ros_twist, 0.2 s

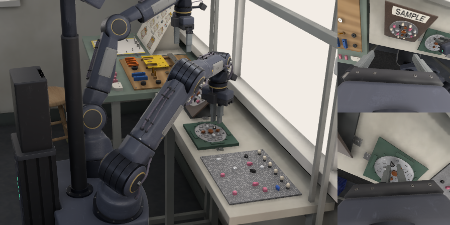R 514 77 49, 0 0 -100, 49 -87 0, 16. L 491 352 259, 0 0 -100, 0 -100 0, 110. Base. Camera -297 -1476 857, 34 85 -41, 93 -37 1

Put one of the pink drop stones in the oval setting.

right_twist: {linear: {x: -0.003, y: -0.136, z: 0.041}, angular: {x: 0.00, y: 0.00, z: -0.48}}
right_gripper: {position: 0.024}
left_twist: {linear: {x: 0.000, y: 0.000, z: 0.000}, angular: {x: 0.00, y: 0.00, z: 0.00}}
left_gripper: {position: 0.110}
cmd_vel: {linear: {x: 0.000, y: 0.000}, angular: {z: 0.00}}
